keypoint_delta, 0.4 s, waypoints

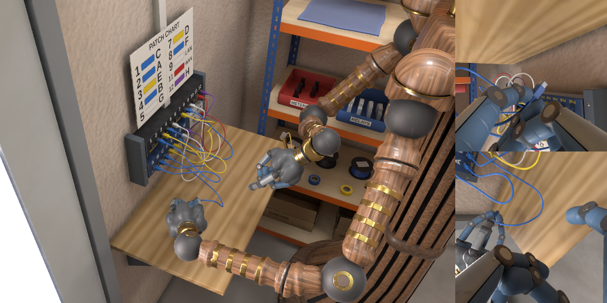R 147 990 969, -66 75 9, 61 60 -52, 0, tips 0 18 152, 75 0 179, 0 -24 111, -25 0 179. L -88 1088 941, -11 44 89, -70 60 -39, 0, tips 0 -33 116, 11 1 179, 0 8 148, -11 0 179. Base. Camera 1254, 3 66 75, 100 -5 0

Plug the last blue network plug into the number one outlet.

R500500500t500504497i500500500m500498502r499500500 L509467498473463510479471507t500499503i485500491m501508492r515500491 B500500500
